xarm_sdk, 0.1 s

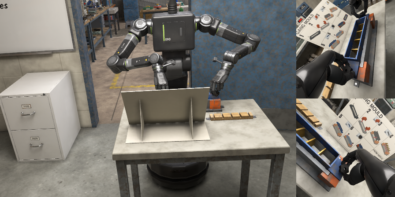R 437 -84 99, 0 0 -100, 98 20 1, 20, tips 3 30 123, 27 65 125, 5 66 125, -10 41 57, -22 42 51. L 439 227 98, 0 0 -100, -66 75 0, 19, tips 30 -30 124, 24 -66 125, 4 -62 124, -10 -42 57, -22 -41 51. Base. Camera 1993 -88 765, -91 -6 -40, -3 100 -7
right.set_servo_cartesian([437.4, -83.8, 99.0, 179.7, -0.1, 101.5])
right.set_gripper_position(177)
right.move_thumb(2.9, 30.2, 122.8)
right.move_index(26.7, 64.5, 124.9)
right.move_middle(5.3, 65.9, 125.2)
right.move_ring(-10.0, 41.3, 57.0)
right.move_little(-22.0, 41.5, 51.2)
left.set_servo_cartesian([438.6, 226.9, 98.4, -179.7, 0.1, -138.8])
left.set_gripper_position(166)
left.move_thumb(30.1, -30.1, 123.5)
left.move_index(24.1, -65.7, 125.5)
left.move_middle(3.9, -62.1, 124.2)
left.move_ring(-9.6, -41.7, 56.8)
left.move_little(-21.8, -41.5, 51.2)
base.move(0.0, 0.0, 0.0)

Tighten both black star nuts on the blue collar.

right.set_servo_cartesian([438.1, -85.2, 99.8, 179.7, 0.2, 101.0])
right.set_gripper_position(194)
right.move_thumb(2.9, 29.2, 122.8)
right.move_index(26.2, 65.5, 125.0)
right.move_middle(5.3, 67.9, 125.2)
right.move_ring(-10.4, 41.0, 57.2)
right.move_little(-21.9, 41.0, 51.1)
left.set_servo_cartesian([437.3, 225.2, 98.3, -179.8, 0.0, -139.3])
left.set_gripper_position(182)
left.move_thumb(29.4, -30.1, 123.2)
left.move_index(24.7, -66.3, 125.3)
left.move_middle(3.9, -63.7, 124.2)
left.move_ring(-9.8, -41.5, 57.3)
left.move_little(-21.4, -41.1, 51.9)
base.move(0.0, -0.1, 0.0)
